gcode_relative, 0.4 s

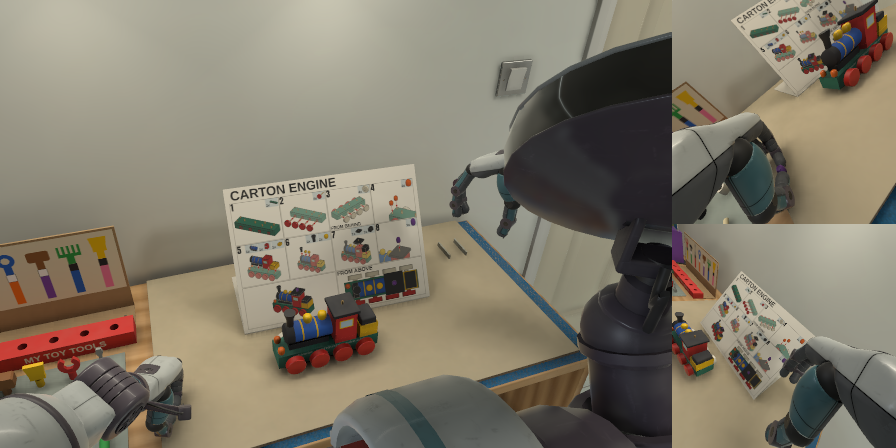R 656 -238 254, -2 6 -100, 92 39 0, 76, tips 22 10 153, 34 106 155, 9 106 155. L 584 393 7, 6 -3 -100, -95 31 -7, 1, tips 24 -41 133, 27 -70 135, 8 -54 89. Base. Camera -66 326 822, 78 -28 -56, -33 -94 2

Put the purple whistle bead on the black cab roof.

T1 G91 G1 X0.0 Y0.0 Z0.0 A0.0 B0.0 C0.0 S76.5
T2 G91 G1 X0.2 Y-1.5 Z34.1 A-0.1 B-0.1 C-3.1 S0.4
T2 M100 (thumb) 0.2 -1.3 -0.5
T2 M100 (middle) 0.0 -0.1 -3.7
